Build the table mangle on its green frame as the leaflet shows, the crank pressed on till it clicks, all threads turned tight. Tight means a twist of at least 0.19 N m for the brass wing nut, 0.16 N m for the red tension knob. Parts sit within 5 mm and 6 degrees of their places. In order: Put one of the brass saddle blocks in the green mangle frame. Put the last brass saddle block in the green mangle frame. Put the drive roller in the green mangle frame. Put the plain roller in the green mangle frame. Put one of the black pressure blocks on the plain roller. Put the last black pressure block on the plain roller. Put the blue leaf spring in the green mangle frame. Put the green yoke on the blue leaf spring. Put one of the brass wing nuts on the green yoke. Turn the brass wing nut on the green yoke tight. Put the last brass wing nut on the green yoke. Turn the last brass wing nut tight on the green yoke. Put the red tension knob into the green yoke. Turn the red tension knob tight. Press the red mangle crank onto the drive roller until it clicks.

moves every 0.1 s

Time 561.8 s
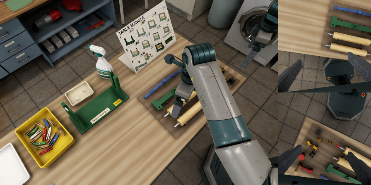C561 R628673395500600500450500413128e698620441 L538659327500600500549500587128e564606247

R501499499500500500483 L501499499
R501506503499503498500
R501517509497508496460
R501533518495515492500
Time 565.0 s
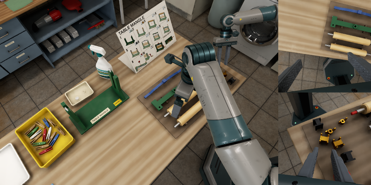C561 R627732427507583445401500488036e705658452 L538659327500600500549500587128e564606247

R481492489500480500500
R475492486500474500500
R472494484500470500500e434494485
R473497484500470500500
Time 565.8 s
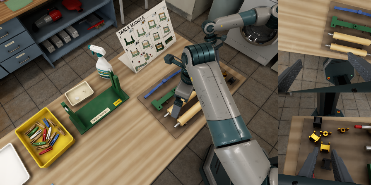C561 R614731420532583454418500443036e676656446 L538659327500600500549500587128e564606247

hold
hold
hold
R502505496
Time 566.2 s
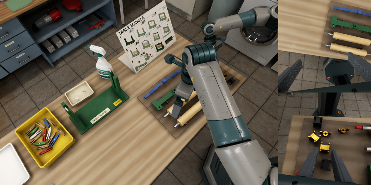C561 R614732420532583454418500442036e676657446 L538659327500600500549500587128e564606247

R505511493
R507518490
R509519488
R507517489
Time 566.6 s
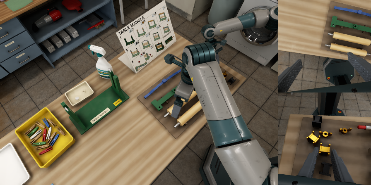C561 R616737417532583454418500442036e677659446 L538659327500600500549500587128e564607247

R506513491
R504507494
hold
hold
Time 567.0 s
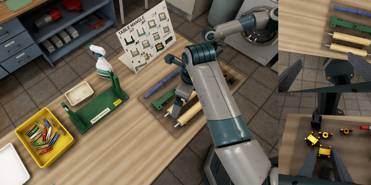C561 R617740415532583454418500442036e678661447 L538659327500600500549500587128e564607247

R501499499
R501499499501500500464
hold
hold
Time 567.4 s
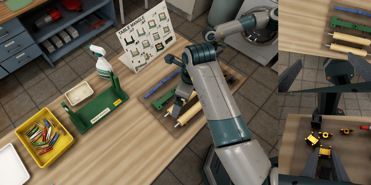C561 R617740415532583455418501442029e678661447 L538659327500600500549500587128e564607247

R500499499500500500500
hold
hold
hold
R501491499
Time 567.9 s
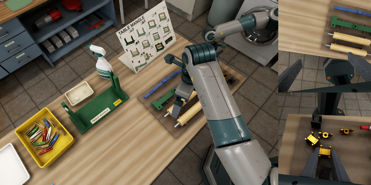C561 R617740415533583454418500442029e678661447 L538659327500600500549500587128e564607247

R501481499
R501467500500498500500e500485499
R501458500500494500500e497480497
R502452500500485500500e488476493
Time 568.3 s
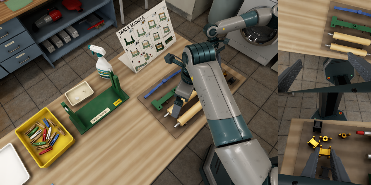C561 R618730416534583456420500440029e679657447 L538658327500600500549500587128e564606247

R503451501500476500500e481477490
R504451502500470499500e476477487
R504453503500468499500e475477486
R503460502500471499500e477474485
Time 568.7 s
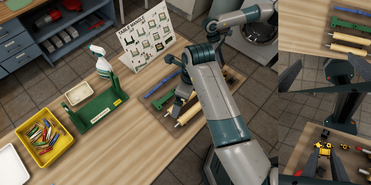C561 R619715417546583468443500418029e673649444 L538659327500600500549500587128e564606247

R503468502500477500500e481472486
R502480501500485500500
hold
hold
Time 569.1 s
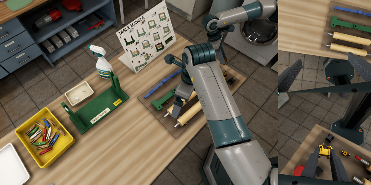C561 R619709417550583477458500409029e670641441 L538659327500600500549500587128e564606247

hold
hold
hold
R501497498 L501498498
R501493498e496496499 L501494498e499496503
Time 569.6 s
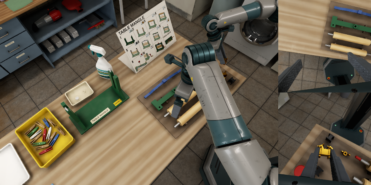C561 R619709417551583477458500409029e669641440 L538659327500600500549500587128e564606247

R501486499e496489498 L501487499e499490503
R501479499e496481498 L501479499e499482503
R501472499e496476498 L501472499e499477504
R501465499e496472498 L501466499e500473505
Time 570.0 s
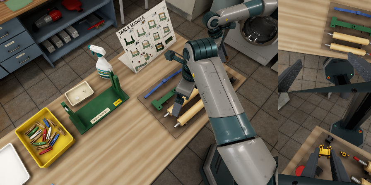C561 R619704417551583477458500409029e670636440 L538653327500600500549500587128e564601247

R500466499e496472498 L501467499e500473504
R500468499e496473498 L501469499e499473504
R501470499e496473498 L501470498e499473503
R501469499e496473498 L501470498e499473503
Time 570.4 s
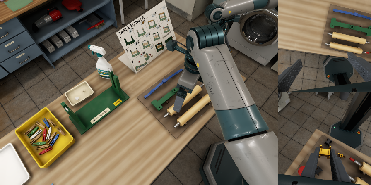C561 R619693417550583476458500409029e670626440 L538643327500600500549500587128e564591247

R501471499e496473499 L501471498e499474503
R501471498e496474499 L501472498e499474503
R501471498e496474499 L501472499e499474504
R501471499e496474499 L501472499e499474504
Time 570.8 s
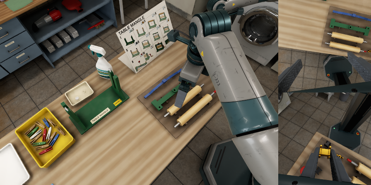C561 R619684417551583477458500409029e670617440 L538634327500600500549500587128e564582247

R501470499e496473498 L501471499e499474504
R501471499e496474498 L501472499e499475504
R501472499e496474498 L501472499e499476504
R501473499e495476498 L501473498e498476503
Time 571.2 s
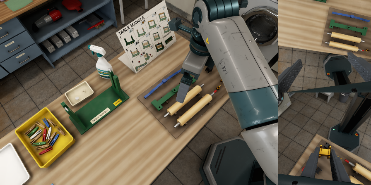C561 R619675417551583477458500409029e670608440 L538625327500600500549500587128e564573247

R501473499e495475499 L501473498e498475503
R500474498e495475499 L501475498e498475502
R501479498e495478499 L501479499e497478502
R501486498 L501486499e498485503
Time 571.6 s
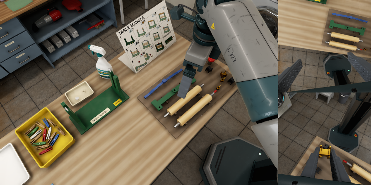C561 R619667417551583477458500409029e670600440 L538617327500600500549500587128e564565247

R501492499
hold
hold
hold
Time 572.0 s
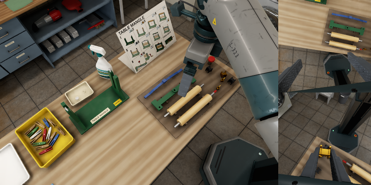C561 R619665418551583476458500409029e670598441 L538615327500600500549500587128e564562247

hold
hold
B501501500
B504505501
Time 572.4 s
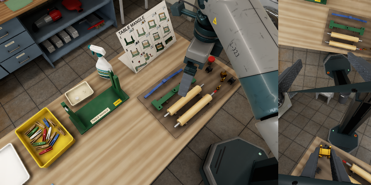C561 R619665417550583477458500409029e669598441 L538615327500600500549500587128e563562247

B508512502
B512519504
R497499496501500499500 B516525505
B520531506
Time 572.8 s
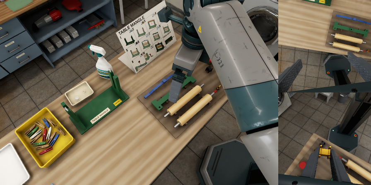C561 R608665412551583477459500409029e660598436 L528615321500600500548500588128e556563242

B524536507
B527541508
B530546509
B533551510
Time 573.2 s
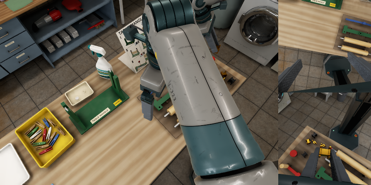C561 R587666400552583479461500408029e639598426 L509615308500600500546500589128e540562230

B536554511
B537557512
B539560512
B540562512
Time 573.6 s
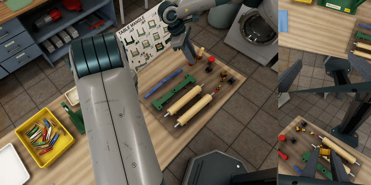C561 R557665383552583480464500407029e610598411 L482615287500600500543500590128e517562211

B541563512
B541563513
L502499498 B541563513
B541562512
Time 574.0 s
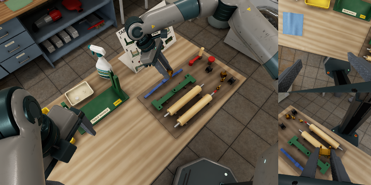C561 R526665363553583482468500405029e578598394 L455615265500600500540500592128e492562191

B540561512
B538559512
B536556511
B534552510
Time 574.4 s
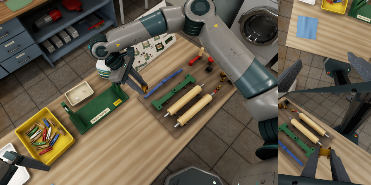C561 R498665344554583484471501404029e548597376 L430615243500600500537500593128e469562170

B531548509
B528543509
B525538508
B522533507
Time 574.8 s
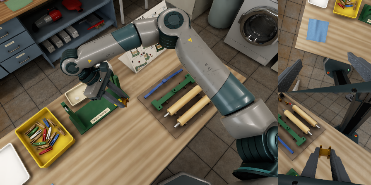C561 R478665330554583486473501404029e526597362 L412615227500600500535500594128e453562154

B518528505
B514521504
B510515503
B506508502
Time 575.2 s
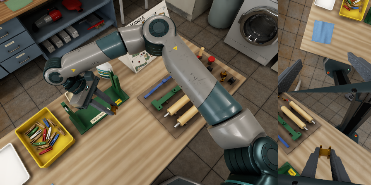C561 R469665322554583486474501403029e515597355 L404615219500600500534500594128e445562146

hold
hold
hold
hold
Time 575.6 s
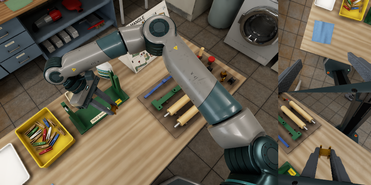C561 R469665323554583486474500403029e514597354 L405615220500600500534500594128e444562145

hold
hold
hold
hold
